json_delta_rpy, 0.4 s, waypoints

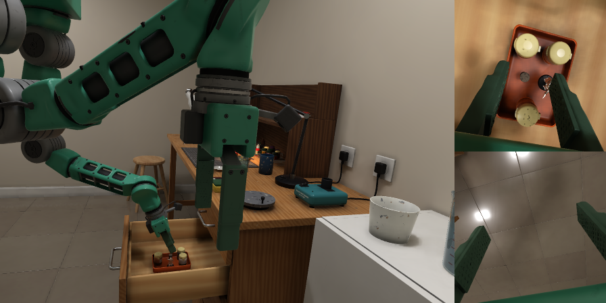R 358 -541 952, 0 0 -100, 0 -100 0, 104. L 404 90 547, 42 -1 -91, -2 -100 0, 47. Base. Camera 259 -865 1101, 31 93 -19, 95 -30 8

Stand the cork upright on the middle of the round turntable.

{"left": {"position": {"x": -0.2, "y": 1.5, "z": 0.2}, "grip": 0.21}, "base": {"forward": 0.1, "left": 0.3, "turn_left": 0.0}}
